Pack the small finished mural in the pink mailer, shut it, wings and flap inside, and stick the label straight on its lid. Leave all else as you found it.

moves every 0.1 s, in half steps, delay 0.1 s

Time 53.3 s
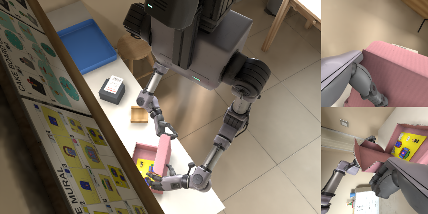C560 R525838403586483452466551421000t512541620i521549625m505550625r489550622l471552609e518770489 L505846360447555564583518553096t515510622i525401626m505394625r484394622l460398603e588784400

R488504495501498497500 L495508515500498500500
R488504495501498497500 L494508513501498502500i500502501
R488502495 L494510513501498502500i500502501
R486504496502498499500m500503501 L493510511502498499500i500503501
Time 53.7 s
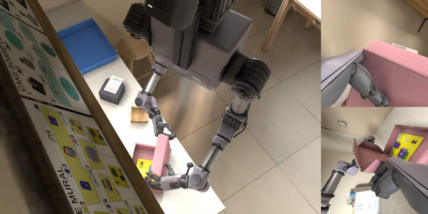C560 R523839403586483452467554422000t512541620i521549625m505549625r489550622l471552609e516771489 L504847361448554566583517553096t516511622i525404626m505394625r484394622l460398603e586784399

R483508498503498498500t501501499 L491512512502496499500t500496501
R478512499505498497500 L489514513503494501500
R477512500505498497500 L488516511503494501500
R477512500504498495500 L485516511503496501500t499496501
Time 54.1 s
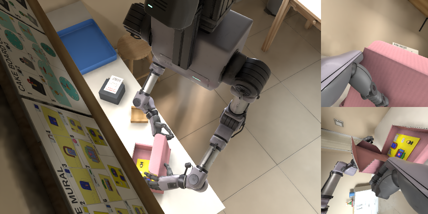C560 R520841404586484452469557424000t512541620i521549625m505550625r489550622l471552609e513772489 L502848362448554566583514553096t516511622i525404627m505394625r484394622l460398603e584784399

R477514500504496495500i500503501 L484516509503496501500
R478516501505496497500 L484516509503496501500t498496501
R478516501505498497500 L484518509t497496501
R479518503505498497500m500502500 L483520507500498500500
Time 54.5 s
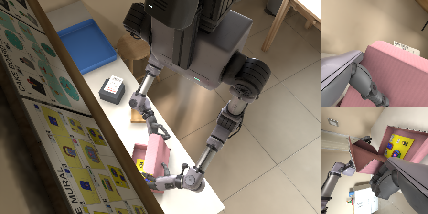C560 R516844404587483453472561426000t512541620i521550626m505550626r489550622l471552609e509774489 L499851362449553568583511554096t518512622i525404627m505394625r484394622l460398603e580784398

R480518505505498497500t500502500 L482520508497500499500t496495501i500503501
R481518504505498497500m500501500 L482520506496502498500
R481520504505498497500i500500499 L484522505496502498500t494494501
R481520504 L484522505497502499500t493494501i500503500
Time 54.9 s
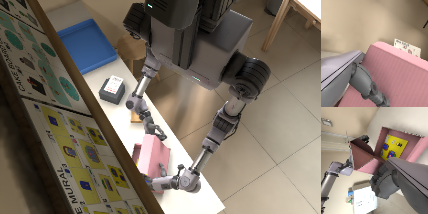C560 R512848405587483453474565429000t512542620i521551626m505551625r489550622l471552609e504776487 L496854363452554569585508552096t519514622i525403627m505394625r484394622l460398603e576785396

R483522503t500502500 L485522502496502500500i500502500
R485524502 L484524500495504499500t492494501
R487524501 L485524497495504499500t491494501i500502501
R488524503 L485522497495504499500i500503501
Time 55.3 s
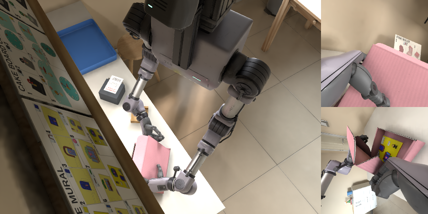C560 R508852406587483453475566429000t512541621i521549625m505551625r489550622l471552609e499778484 L492858363457556571587505549096t518514622i525402626m505394625r484394622l460398603e570784392

R489522502 L487518498495502499500t490493501
R489524502m500499499 L489518497495502499500
R489522502 L490520499496502498500t489492501
R492516502 L492516498496502500500i500502500
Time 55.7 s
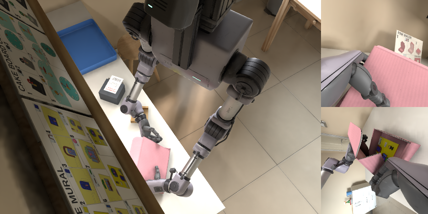C560 R506857407587483453475566429000t512541621i521549625m505552626r489550622l471552609e495780480 L490862362461558572588502547096t518515622i525402626m505394625r484394622l460398603e566784388

R497508502m500499500 Lt488492500
Lt487492500
Li500503501
Lt486493500
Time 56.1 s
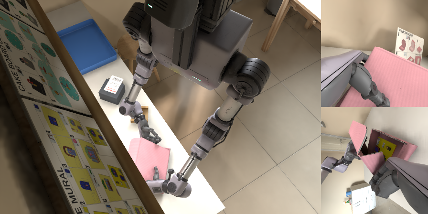C560 R505860407587483453475566429000t512541621i521549625m505552626r489550622l471552609e492781478 L489863362463558572589500546096t518514622i525402626m505394625r484394622l460398603e564783386

Li500504501
hold
Lt486492501
Lt486491501
hold
Lt489490501
hold
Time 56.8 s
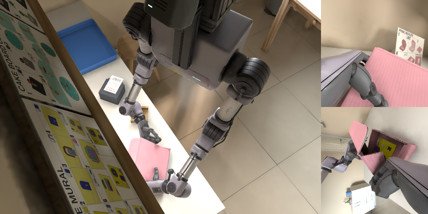C560 R505860407587483453475566429000t512541621i521549625m505551626r489550622l471552609e493781478 L489863362463559572589500546096t514515622i525403626m505394625r484394622l460398603e564783386

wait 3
Lt489492500
hold
Lt490492500
hold
Li500505501
Lt490492501
hold
hold
Lt491491501i500505501
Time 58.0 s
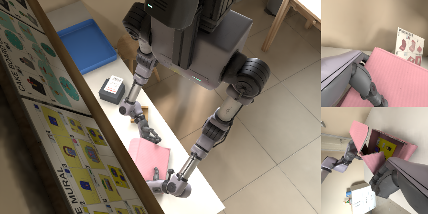C560 R505860407587483453475566429000t512541621i521549625m505551626r489550622l471552609e493781478 L489863362463559572589500546096t514515621i525403626m505394625r484394622l460398603e564783386

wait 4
Lt491492501
hold
hold
Lt492492501
hold
hold
hold
R458486524507502500500
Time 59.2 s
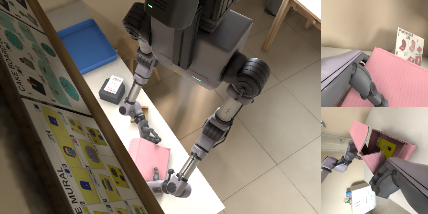C560 R505860407587483453475566429000t512541621i521549625m505551626r489550622l471552609e493781478 L489863362463559572589500546096t514514622i525403626m505394625r484394622l460398603e564783386

R418470543516506500500 Lt492492501
R397454537528510500500i500501500
R398438511537516499500 Lt493493501
R401432497539518500500
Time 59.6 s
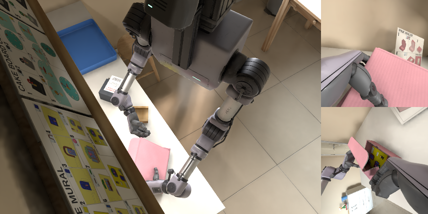C560 R488852413584491447471576442000t512541621i521549625m505551626r489550622l471552609e489776491 L489863362463559572589501546096t514513622i525404627m505394625r484394622l460398603e564783386

R405434488538518501500
R423442464531514501500
R450458439521510500500 Lt494493501
R477474409511506498500
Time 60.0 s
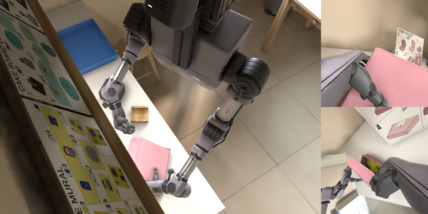C560 R471841409579506438466587464000t512541621i521549625m505551626r489550622l471552609e483769503 L489863362463559572589501546096t514514622i525404627m505394625r484394622l460398603e564783386

R494488395504504500500
R504506400
R509522423
R506528455
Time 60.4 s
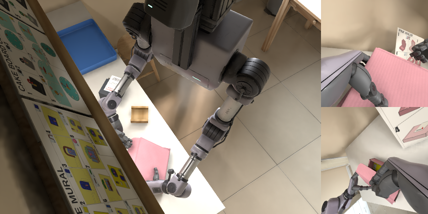C560 R468839387577509436465589470000t512541621i521549625m505551626r489550622l471552609e488778487 L489863362463559572589501546096t514513622i525404627m505394625r484394622l460398603e564783386

R502528480
R499528494 Lt494494501
R497524499 L501502497
R498516501 L507492480
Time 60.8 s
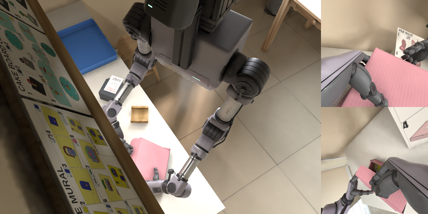C560 R469845382577509436465589470000t512541621i521549625m505551626r489550622l471550609e490781478 L489863362463559572589501546096t514513622i525404627m505394625r484394622l460398603e564783386

L517478462t495494501i500503501
L538460466496500505500
L558450489494504506500t504502500i500501500
L562460515480510514500t505504500i500500499
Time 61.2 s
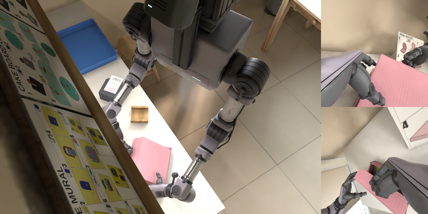C560 R469846382577509436465589470000t512541621i521549625m505551626r489550622l471551609e489781477 L494857355462560570589504546093t509507623i525405627m505394625r484394622l460398603e568784386

L552478530466514525500t505504500i500498499
L540494541456518532500i500496499
L536504546451522535500i501492499
L533508545449522536500i501491498
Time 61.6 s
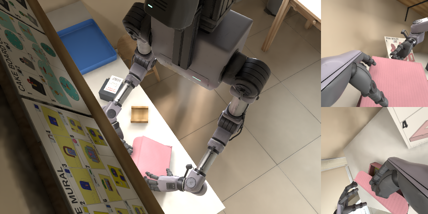C560 R469846383577509436465589470000t512541621i521549625m505551626r489550622l471551609e489781477 L505854362457570557590531531096t515512623i525403626m505394625r484394622l460398603e582785396

L534508547448522537500
L537508548445524537500i500497499
L533510545448522535500
L530520540455520533500
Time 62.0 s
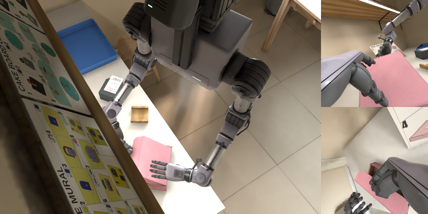C560 R469846383577509436465589470000t512541621i521549625m505551626r489550622l471551609e489781477 L512855371445575536580560497096t515512623i526397625m505394625r484394622l460398603e590783401

L524532533464516530500
L507548517481510523500
L495560507494504517500
L483548503500502507500
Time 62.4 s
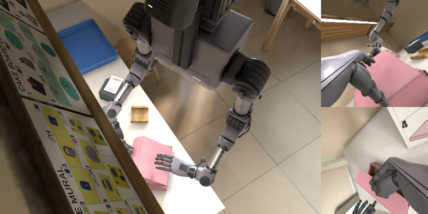C560 R469846383577509436465589470000t512541621i521549625m505551626r489550622l471551609e489781477 L515864377433570526565572476096t515512623i526394624m505394625r484394622l460398603e590784398

Ri500502500 L479526503498502497500
L485512506
hold
hold
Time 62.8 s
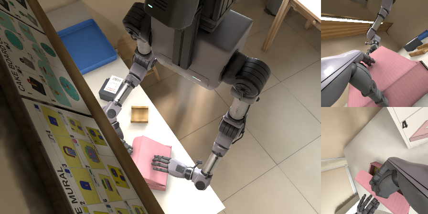C560 R469846383577509436465589470000t512541621i521549625m505551626r489550622l471551609e489781477 L511869377433569526565572475096t515513623i526394624m505393625r484394622l460398603e582785390

hold
R508508509 L501502509501500497500
R513518518500502500500 L503502517500502496500t500498501
R514530520 L499502519497502495500
R511534512 L495502515496502493500
